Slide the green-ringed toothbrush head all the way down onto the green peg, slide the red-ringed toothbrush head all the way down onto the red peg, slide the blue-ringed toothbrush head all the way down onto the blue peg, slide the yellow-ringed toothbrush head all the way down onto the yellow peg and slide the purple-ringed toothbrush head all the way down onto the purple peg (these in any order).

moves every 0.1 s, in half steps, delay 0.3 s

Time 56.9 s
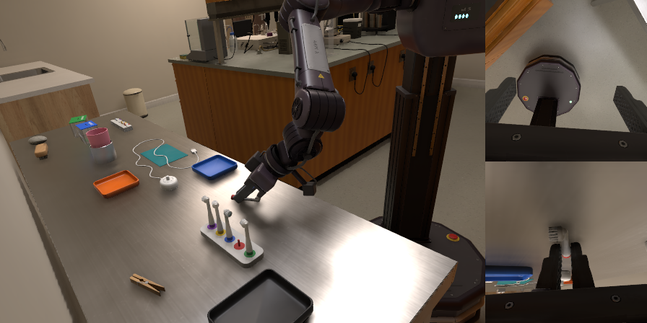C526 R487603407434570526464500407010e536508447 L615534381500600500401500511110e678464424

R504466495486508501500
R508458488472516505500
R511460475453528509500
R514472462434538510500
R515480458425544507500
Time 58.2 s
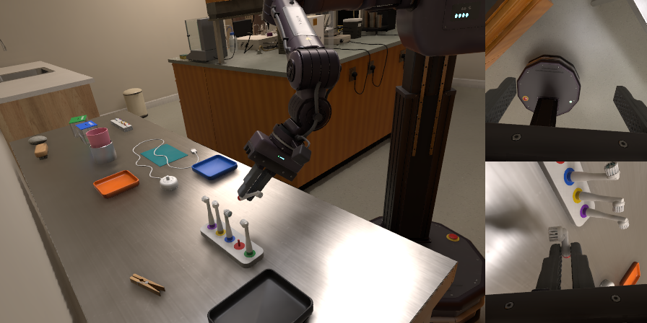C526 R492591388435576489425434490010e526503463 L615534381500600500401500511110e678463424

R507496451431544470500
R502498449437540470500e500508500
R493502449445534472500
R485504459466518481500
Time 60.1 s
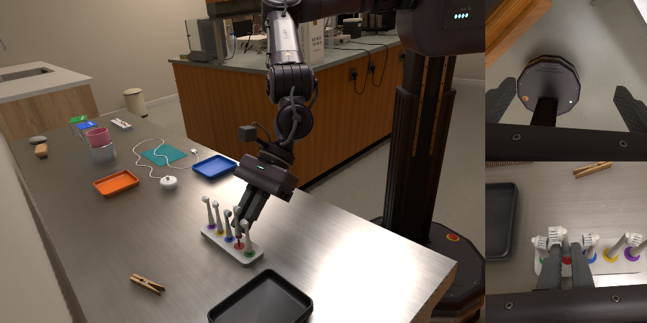C526 R489592364446570454434498575010e525509466 L615534381500600500401500511110e678463424

R500502503
R500504503
R503508503
R503510503
R503510503
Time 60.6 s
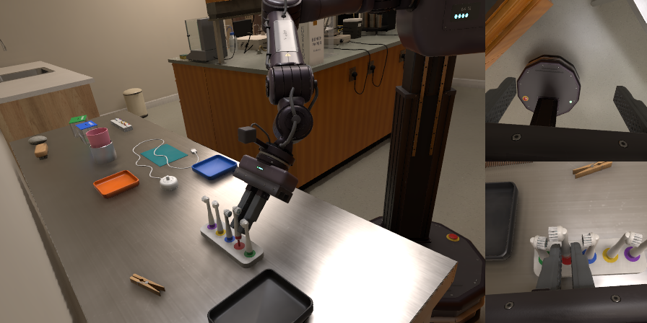C526 R488593364446570454434498575010e525509466 L615534381500600500401500511110e678463424

R503508503
R503508503
R500506503
R500504503
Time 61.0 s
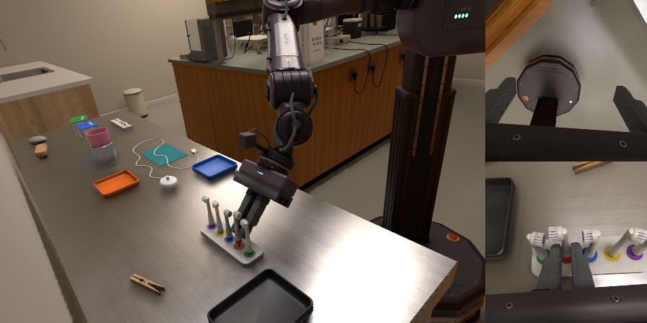C526 R489595364446570454434498575010e526510465 L615534381500600500401500511110e678463424

hold
R503498503
hold
hold
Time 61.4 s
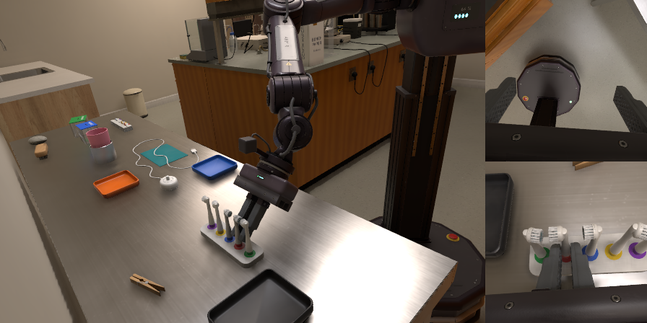C526 R488597364446570454434498575010e526511464 L615534381500600500401500511110e678463424

R503498503500500500514
R503498503500500500506
hold
hold
R502498501
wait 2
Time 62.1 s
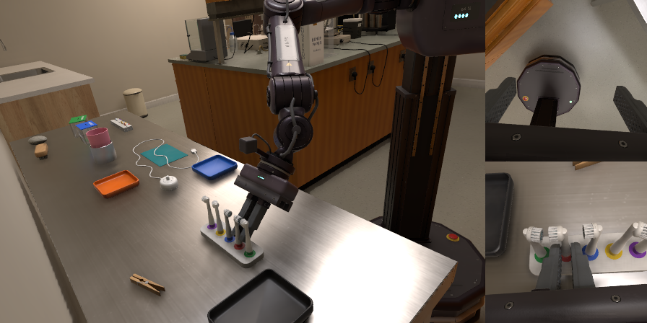C526 R489598364446570454434498575017e526511465 L615534381500600500401500511110e678463424

hold
R505494504
R509488508
R515480513
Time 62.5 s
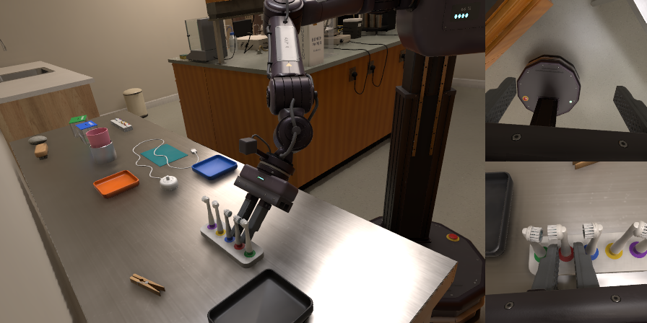C526 R488598364446570454434498575016e526511464 L615534381500600500401500511110e678463424

R521472518
R529464525500500500540
R537458531500500500540
R547458540500500500540
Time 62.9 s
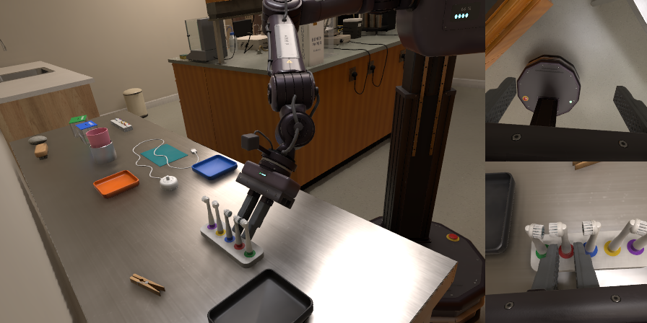C526 R490596365446570454434498575016e525510466 L615534381500600500401500511110e678463424

R558460549500500500540
R555466547500500500540
R541476535500500500540
R524488521500500500528
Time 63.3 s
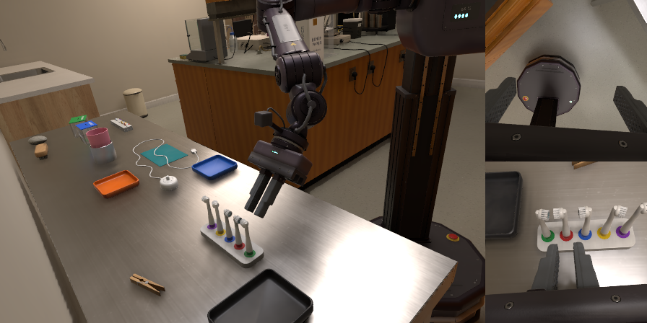C526 R498588372446570454434498575018e523507475 L615534381500600500401500511110e678463424

hold
R503498503
hold
hold
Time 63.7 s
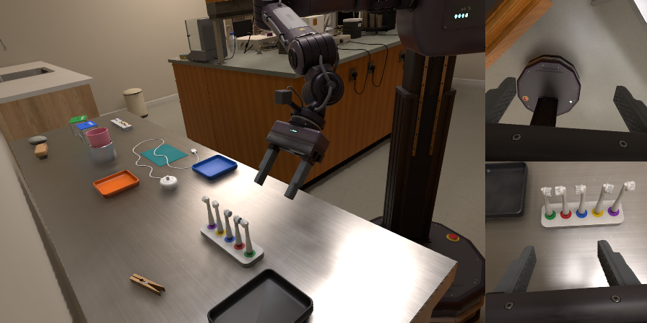C526 R507583380446570453434499575075e521506481 L615534381500600500401500511110e678463424

hold
hold
hold
hold
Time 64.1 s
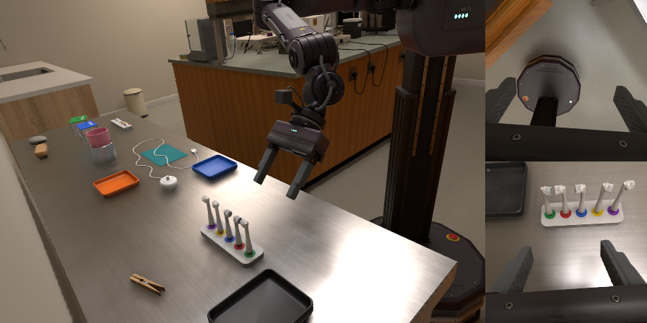C526 R507583380446570454434499575075e521506481 L615534381500600500401500511110e678463424

hold
hold
hold
hold
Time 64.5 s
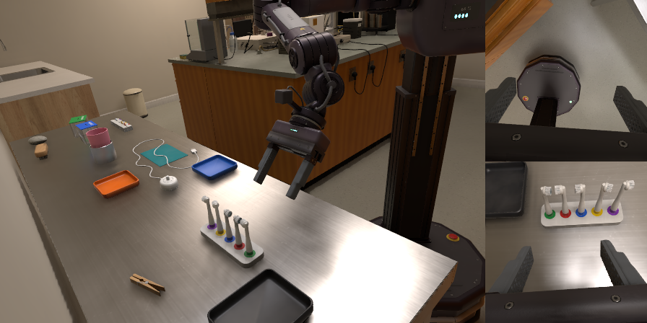C526 R507583380446570454434499575075e521506481 L615534381500600500401500511110e678463424

hold
hold
hold
hold
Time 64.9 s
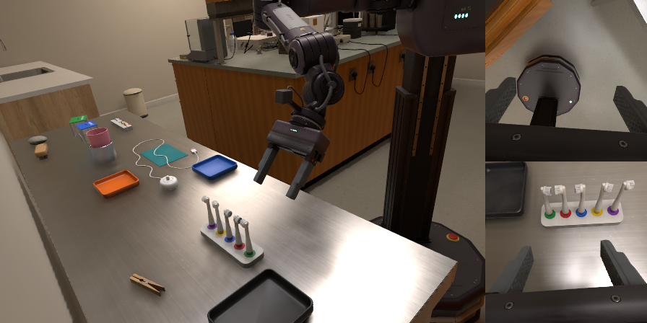C526 R507583380446570454434499575075e521506481 L615534381500600500401500511110e678463424

done
